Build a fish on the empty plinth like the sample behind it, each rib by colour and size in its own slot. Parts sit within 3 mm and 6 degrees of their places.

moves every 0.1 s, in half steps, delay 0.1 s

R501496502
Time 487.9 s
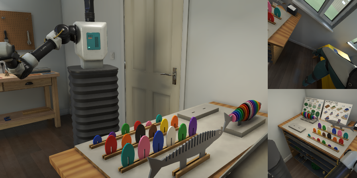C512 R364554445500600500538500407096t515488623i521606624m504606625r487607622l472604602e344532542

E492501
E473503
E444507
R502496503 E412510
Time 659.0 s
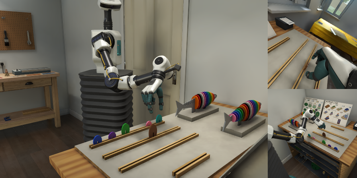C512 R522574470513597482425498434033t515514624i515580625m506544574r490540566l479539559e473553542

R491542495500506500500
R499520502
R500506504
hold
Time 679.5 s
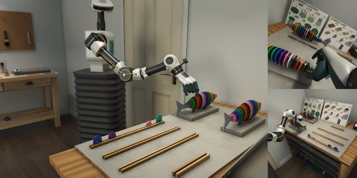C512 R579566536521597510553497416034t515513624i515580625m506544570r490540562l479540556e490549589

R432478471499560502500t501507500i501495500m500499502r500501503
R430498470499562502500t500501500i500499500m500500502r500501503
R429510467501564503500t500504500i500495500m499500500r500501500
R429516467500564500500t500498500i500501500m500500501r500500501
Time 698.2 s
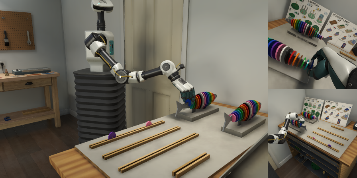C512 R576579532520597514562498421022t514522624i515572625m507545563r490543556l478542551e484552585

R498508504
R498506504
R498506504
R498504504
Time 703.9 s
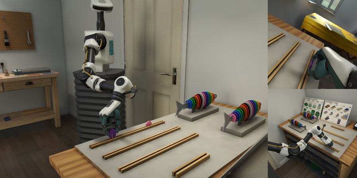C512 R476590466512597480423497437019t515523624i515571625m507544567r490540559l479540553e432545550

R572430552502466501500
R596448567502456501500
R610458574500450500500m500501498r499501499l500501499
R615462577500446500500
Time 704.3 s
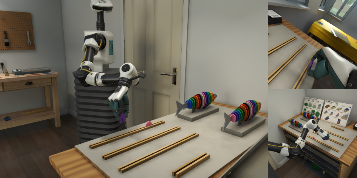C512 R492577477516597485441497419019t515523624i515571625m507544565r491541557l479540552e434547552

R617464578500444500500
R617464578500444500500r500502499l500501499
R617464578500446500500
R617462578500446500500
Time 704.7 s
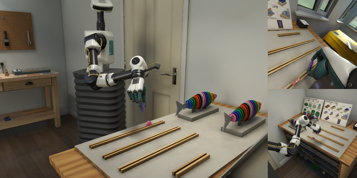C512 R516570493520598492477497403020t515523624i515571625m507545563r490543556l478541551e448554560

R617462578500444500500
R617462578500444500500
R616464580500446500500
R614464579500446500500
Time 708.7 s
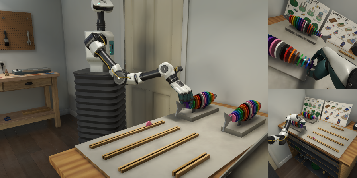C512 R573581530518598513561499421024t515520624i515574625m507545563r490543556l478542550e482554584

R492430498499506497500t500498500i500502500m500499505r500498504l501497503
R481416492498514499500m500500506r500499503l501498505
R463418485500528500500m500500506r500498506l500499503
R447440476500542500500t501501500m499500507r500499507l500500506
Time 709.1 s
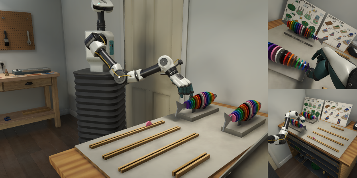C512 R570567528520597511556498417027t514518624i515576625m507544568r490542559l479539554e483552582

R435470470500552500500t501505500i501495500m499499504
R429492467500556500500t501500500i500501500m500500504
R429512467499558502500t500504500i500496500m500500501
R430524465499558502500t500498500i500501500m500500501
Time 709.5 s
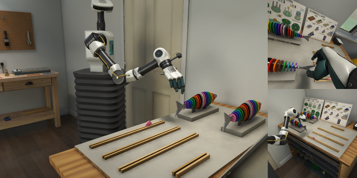C512 R557562521523597503522498402024t515520624i515575625m506544574r490541566l479539559e478555581

R432530466499558502500
R430530465500558500500
R429528467500558500500
R429528467499558502500i499500500
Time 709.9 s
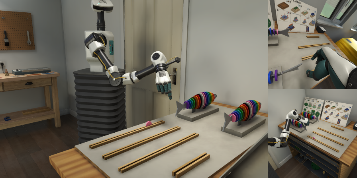C512 R543569513522597493480498402026t515519624i516575625m506543574r490541566l479539559e473557579

R431528468499558502500
R432530466499556502500
R432532466500556500500
R437536469500552500500
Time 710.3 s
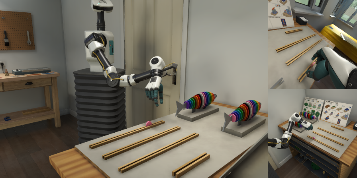C512 R528576506517597485443497418026t515518624i515575625m506543574r490541566l479539559e471557575

R450548476500544500500
R464556483499532502500
R480552491499518502500
R491536500
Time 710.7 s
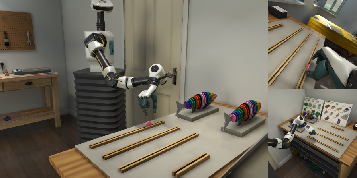C512 R519587500512597481422497437026t515518624i515575625m506543574r490541566l479539559e470556574

R496518503
hold
hold
hold
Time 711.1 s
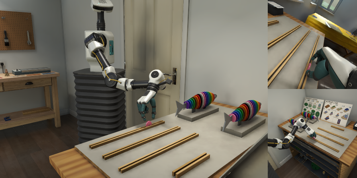C512 R518591500512597481422497438026t515518624i515575625m506543574r490541566l479539559e469557574

R498508504
R498520504
R497526505
R498522504t500504500i500496500
R498518504
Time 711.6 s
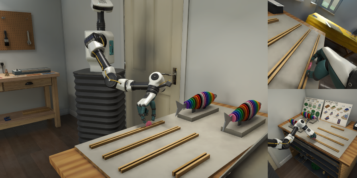C512 R518595500511597481422497438026t515519624i515575625m506543574r490541566l479539559e469558575

R499512502t500504500
Rt500503500i500496500
Rt500503500i500496500
Rt500503500
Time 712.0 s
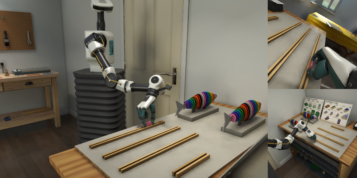C512 R518598500511597481422497438019t515523624i515571625m506543574r490541566l479539559e469558576

Rt500502500i500498500
Rt500506499i501494499m500500498r500500498l500500499
Rt501510498i502489498m500500497r500500497l501500497
Rm500500497
R498488504t501511498i501489498m500500497r500500497
R498470504t501512498m500500497r500500497l500500498
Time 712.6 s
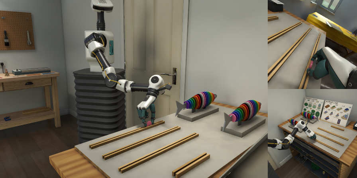C512 R518598500512597481422497438018t515524624i516569625m506543571r490541563l479539556e469558576

R504444505500496500500m500500497l500500498
R515422510500486500500i501489497m500500497r500500497l500500498
R529418518500472500500m500500497l500501498
R542428527500458500500
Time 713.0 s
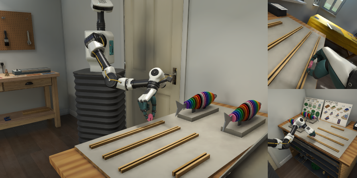C512 R521584502513597482428497430017t515524624i515569625m506543567r490541559l479540554e469557575

R555438533500450500500m500500497r500501497l500501498
R563444535498444499500
R564446536498442499500
R563444535500442500500m500501498r499501499l500501499
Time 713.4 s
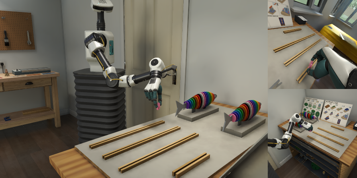C512 R534573509519597488459497409017t515524624i515569625m506543564r490541557l478541552e471558577

R563444535500442500500
R563446535500442500500
R563450535500442500500
R564452534500442500500
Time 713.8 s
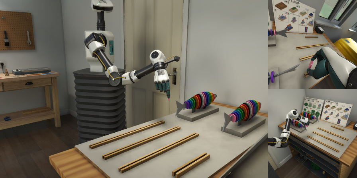C512 R547563516522598497500497400018t515524624i515569625m506544563r490542556l478542551e476555579

R564464536500442500500
R563480535500442500500
R561500535501444498500
R560522532499446497500
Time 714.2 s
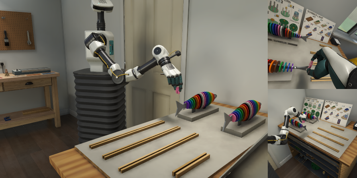C512 R561559523521598506540497408018t515524624i515569625m506544562r490542556l478542551e480552579

R550546529498454499500
R534564520500468500500
R517566511500484500500
R504552505501494498500
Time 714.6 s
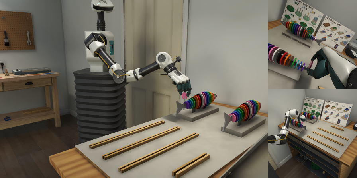C512 R569571527518598510561497421018t515524624i515569625m506544562r490542556l478542551e481553581

R498530504
R496510503
hold
hold
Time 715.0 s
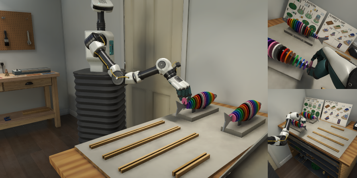C512 R569575527519598511562497421018t515524624i515569625m506544562r490542556l478542551e479554581

R499498502
R499500502503500499500
R499502502
R499504502
R498506504
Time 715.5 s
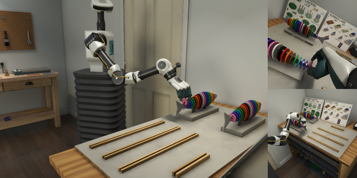C512 R569576527519597512562498421018t515524624i515569625m506544562r490542556l478542551e479554581

R498508504
R498506504
R499506502
R499506502
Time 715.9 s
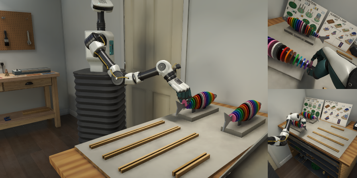C512 R569578527519597512562498421018t515524624i515569625m506544562r490542556l478542551e479555581

R498508504
R498508504
R498508504
R498504504
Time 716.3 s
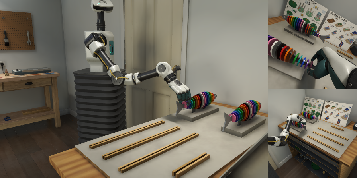C512 R569581527519597512562498421018t515524624i515569625m506544562r490542556l478542551e478555582

R498502504
hold
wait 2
R501494503t501506499i501495499
Rt501500500i500499500
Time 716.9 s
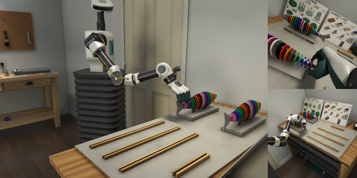C512 R569581527519597512562498421018t515524624i515570625m506544562r490542556l478542551e478555582

R498492504t500498500i500502500
R498488504t500496500i500504500
R498474504t500494500i500506500m500499503r500499502l500499501
R498452504t500497500i500503500m500499506r500498503l500500503
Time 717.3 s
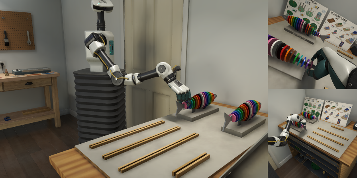C512 R569579528519597512562498421024t515520625i515574625m506544563r490542557l478542551e479555582

R493424505t500487500i500513500m500498507r500499506l501498505
R485404515t500477500i500523500m500500506l501499503
R465406536t500471498i500525499m500500506r500500503
R445424557i500517499m500501504r500500502l501499503
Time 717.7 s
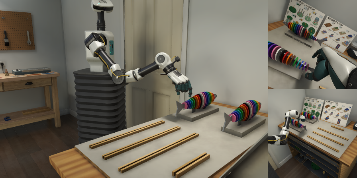C512 R566563531520597512562497421056t515499625i515596626m506543571r490541562l478540556e479553580

R432450568i500510498r500500502l500499504
R435466567m500500501r500500502l500499503
R449478554m500500501r500500502l500500502
R464486538r500500502
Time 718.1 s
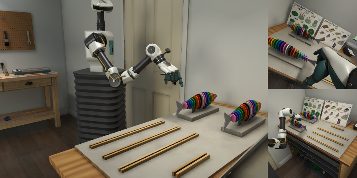C512 R554555543520597512561497421071t515488623i515606624m506543574r490540565l478539559e473560583

R483492520
R494498508
hold
hold
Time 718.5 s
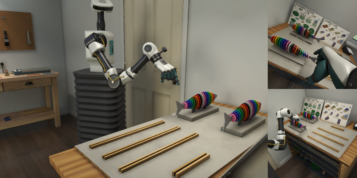C512 R552554545519597512562498421071t515488623i515606624m506543574r490540566l478539560e472561584

hold
hold
hold
hold
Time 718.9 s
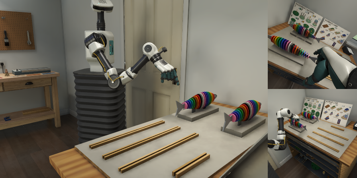C512 R552554545519597512562498421071t515488623i515606624m506543574r490540566l478539560e472561584

hold
hold
hold
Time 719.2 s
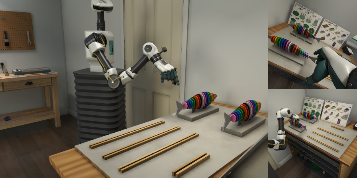C512 R552554545519597512562498421071t515488623i515606624m506543574r490540566l478539560e472561584

hold
hold
hold
hold
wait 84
done
